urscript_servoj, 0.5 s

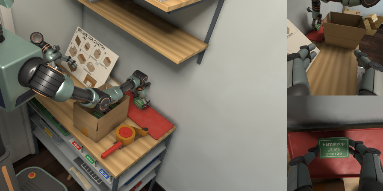R joints 40 12 50 8 -76 94, 672 -360 48, 25 -5 -97, -20 -98 0, 67, tips 0 -45 146, 12 39 147, -12 39 147. L joints 6 -2 114 59 -101 28, 445 25 223, 8 -86 -50, -100 -9 0, 99, tips 0 59 146, 12 -58 147, -12 -58 147. Torso joints 832. Base. Camera -431 -835 1178, 69 29 -67, 51 -84 16
servoj([0.7040, 0.2038, 0.8701, 0.1391, -1.3191, 1.6463]) # right
rq_move(120) # right
set_thumb([0.000, -0.045, 0.146]) # right
set_index([0.012, 0.039, 0.147]) # right
set_middle([-0.012, 0.039, 0.147]) # right
servoj([0.1119, -0.0429, 1.9914, 1.0335, -1.7702, 0.4932]) # left
rq_move(54) # left
set_thumb([0.000, 0.059, 0.146]) # left
set_index([0.012, -0.058, 0.147]) # left
set_middle([-0.012, -0.058, 0.147]) # left
set_torso([0.832])
set_base([0.000, 0.000, 0.0000])

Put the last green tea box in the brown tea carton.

servoj([0.7003, 0.2181, 1.0130, 0.1489, -1.4596, 1.6593]) # right
rq_move(150) # right
set_thumb([0.000, -0.034, 0.145]) # right
set_index([0.012, 0.030, 0.146]) # right
set_middle([-0.012, 0.029, 0.146]) # right
rq_move(53) # left
set_thumb([0.000, 0.060, 0.145]) # left
set_base([0.000, 0.000, -0.0001])
